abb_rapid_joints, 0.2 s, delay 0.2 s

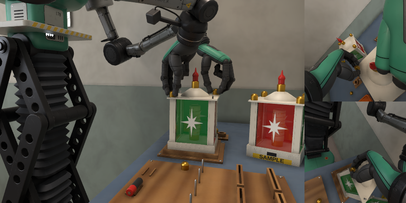R joints 46 19 -64 80 86 -81 -80, 372 27 975, 0 2 -100, -62 79 2, 15, tips 16 31 124, 24 61 125, 6 61 125, -10 41 56, -22 42 51. L joints 9 18 -21 105 14 -71 12, 475 130 974, -1 0 -100, -97 24 1, 14, tips 16 -32 124, 24 -61 125, 6 -62 125, -10 -41 56, -22 -41 51. Torso joints 450. Base. Camera 523 -604 1028, -31 94 -13, 95 31 0
T_ROB_R: MoveAbsJ [46.3,19.2,-63.9,80.0,85.7,-81.2,-80.4], vmax, fine, tool0;
T_ROB_R: g_MoveTo 15.0;
T_ROB_R: Set_thumb [15.7,31.4,124.0];
T_ROB_R: Set_index [23.7,61.4,125.1];
T_ROB_R: Set_middle [6.3,61.4,124.8];
T_ROB_R: Set_ring [-10.3,41.5,56.1];
T_ROB_R: Set_little [-22.0,42.1,51.0];
T_ROB_L: MoveAbsJ [9.4,17.8,-21.4,105.1,13.5,-70.7,12.1], vmax, fine, tool0;
T_ROB_L: g_MoveTo 14.5;
T_ROB_L: Set_thumb [15.6,-32.1,124.2];
T_ROB_L: Set_index [24.1,-61.3,125.2];
T_ROB_L: Set_middle [5.9,-61.8,124.9];
T_ROB_L: Set_ring [-9.7,-41.3,56.3];
T_ROB_L: Set_little [-22.4,-41.0,51.1];
Set_torso [450.3];
Set_base [0.0,0.0,0.0];

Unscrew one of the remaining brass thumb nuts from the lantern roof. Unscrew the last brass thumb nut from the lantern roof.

T_ROB_R: MoveAbsJ [30.9,32.2,-58.9,106.1,53.9,-55.6,-21.7], vmax, fine, tool0;
T_ROB_R: g_MoveTo 18.4;
T_ROB_R: Set_thumb [15.8,30.1,124.0];
T_ROB_R: Set_index [23.8,64.2,125.2];
T_ROB_R: Set_middle [6.2,64.0,124.8];
T_ROB_R: Set_ring [-10.3,40.4,58.1];
T_ROB_R: Set_little [-22.0,42.1,53.0];
T_ROB_L: MoveAbsJ [25.5,25.3,-26.0,86.7,58.1,-77.0,-44.2], vmax, fine, tool0;
T_ROB_L: g_MoveTo 18.5;
T_ROB_L: Set_thumb [15.6,-30.2,124.3];
T_ROB_L: Set_index [24.1,-63.6,125.3];
T_ROB_L: Set_middle [5.9,-63.8,124.8];
T_ROB_L: Set_ring [-9.7,-40.3,60.3];
T_ROB_L: Set_little [-21.4,-39.0,54.1];
Set_base [-0.1,-0.1,0.0];
